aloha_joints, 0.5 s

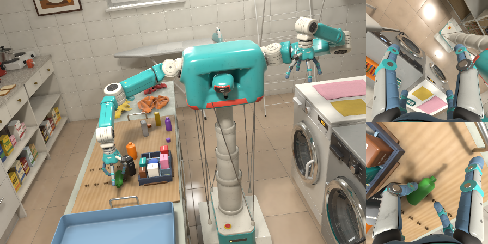R joints 35 77 -45 73 -94 77 -90, 431 -588 91, 0 1 -100, 3 -100 -1, 48, tips 0 -32 123, 93 0 111, 0 29 122, -97 0 108. L joints 76 81 -34 119 -62 115 -25, 328 323 422, 0 0 -100, 0 -100 0, 126, tips 0 73 123, 73 0 123, 0 -73 123, -73 0 123. Torso joints 561. Base. Camera 1693 -226 996, -88 -1 -47, 5 99 -12
[1.328, 1.410, -0.590, 2.084, -1.081, 2.012, -0.440, 1.00, 0.000, 0.073, 0.123, 0.073, 0.000, 0.123, 0.000, -0.073, 0.123, -0.073, 0.000, 0.123, 0.618, 1.341, -0.790, 1.274, -1.643, 1.344, -1.576, 0.38, 0.000, -0.032, 0.123, 0.093, 0.000, 0.111, 0.000, 0.029, 0.122, -0.097, 0.000, 0.108, 0.561, 0.000, 0.000, 0.000]

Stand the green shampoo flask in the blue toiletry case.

[1.328, 1.410, -0.590, 2.084, -1.081, 2.012, -0.440, 1.00, 0.000, 0.073, 0.123, 0.073, 0.000, 0.123, 0.000, -0.073, 0.123, -0.073, 0.000, 0.123, 0.601, 1.303, -0.805, 1.237, -1.662, 1.304, -1.589, 0.44, 0.000, -0.035, 0.123, 0.094, 0.000, 0.110, 0.000, 0.034, 0.123, -0.096, 0.000, 0.109, 0.561, 0.000, 0.000, 0.000]
